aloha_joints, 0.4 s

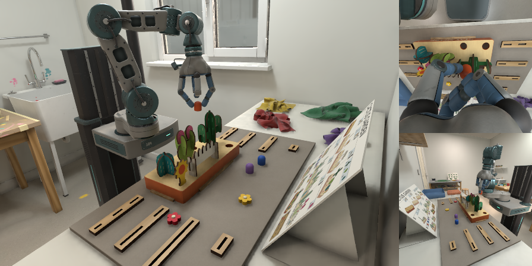R joints 20 -84 -23 125 41 78 -22, 374 76 232, 11 -11 -99, 69 72 0, 24, tips 0 -21 157, -23 0 96, 0 22 158, 17 0 125. Torso joints 546. Base. Camera 936 -580 477, -60 70 -39, 77 63 -6
[0.341, -1.466, -0.404, 2.190, 0.715, 1.354, -0.382, 0.15, 0.000, -0.021, 0.157, -0.023, 0.000, 0.096, 0.000, 0.022, 0.158, 0.017, 0.000, 0.125, 0.546, 0.000, 0.000, 0.000]

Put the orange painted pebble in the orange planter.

[0.325, -1.501, -0.229, 2.282, 0.312, 1.114, 0.046, 0.06, 0.000, -0.018, 0.156, -0.023, 0.000, 0.099, 0.000, 0.016, 0.156, 0.020, 0.000, 0.121, 0.545, 0.000, 0.000, 0.000]
